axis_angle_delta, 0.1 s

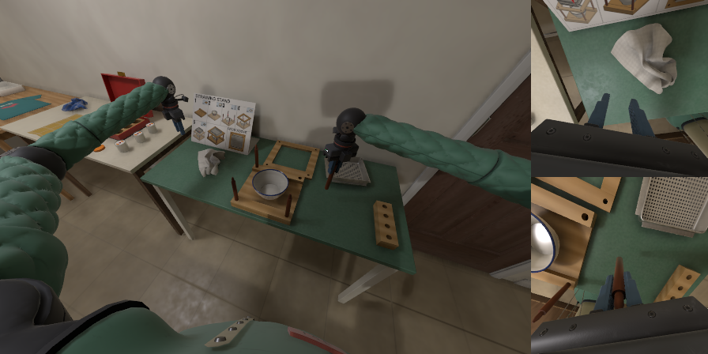R 701 -181 193, -1 0 -100, 39 -92 0, 17. L 881 566 201, 0 0 -100, -58 -81 0, 35. Base. Camera 145 14 683, 69 10 -71, 15 -99 0

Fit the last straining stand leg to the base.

right position: 3.9 4.8 0.1; rotation: 0.15 -0.99 0.06 0.5; gripper: 0.0
left position: 0.0 0.0 0.0
base: 0.0 0.0 0.0
